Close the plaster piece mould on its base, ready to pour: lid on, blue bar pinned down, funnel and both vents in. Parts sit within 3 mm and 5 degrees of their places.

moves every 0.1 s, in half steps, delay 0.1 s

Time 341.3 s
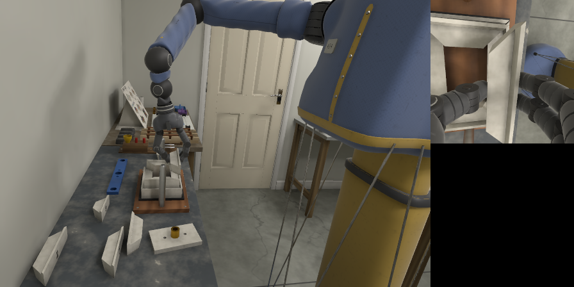C519 R469603496521598504596479519028t500474676i515525678m485524678e474463582

R502496499
hold
R504502499
R504510499500498500500
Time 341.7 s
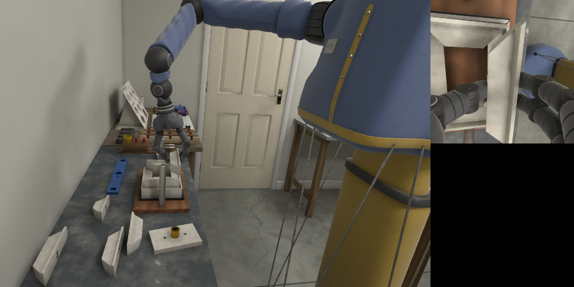C519 R469603496521598504596479519028t500474676i515525678m485524678e474463582

R504526501
R504540499
R502546499
R499538498
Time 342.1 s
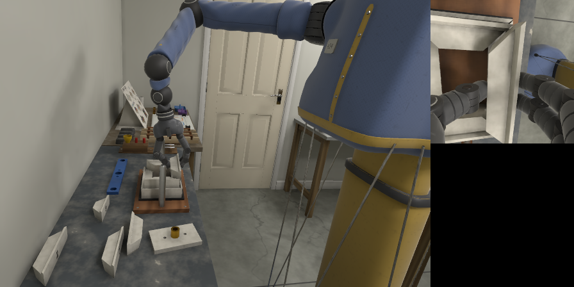C519 R469612496521598504596478520028t500474676i515525678m485524678e473468581

R499528498
R501518498
R504508499e499502498
R502500499
